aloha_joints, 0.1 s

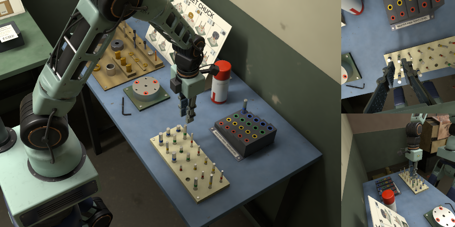R joints 18 28 24 119 -19 35 19, 450 25 120, 2 1 -100, 0 -100 -1, 22. Torso joints 399. Base. Camera -52 -704 1080, 35 58 -74, 85 -52 -1
[0.310, 0.494, 0.425, 2.082, -0.325, 0.612, 0.336, 0.16, 0.399, 0.000, 0.000, 0.000]

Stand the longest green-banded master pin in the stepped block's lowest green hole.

[0.281, 0.549, 0.390, 2.100, -0.364, 0.548, 0.371, 0.16, 0.399, 0.000, 0.000, 0.000]
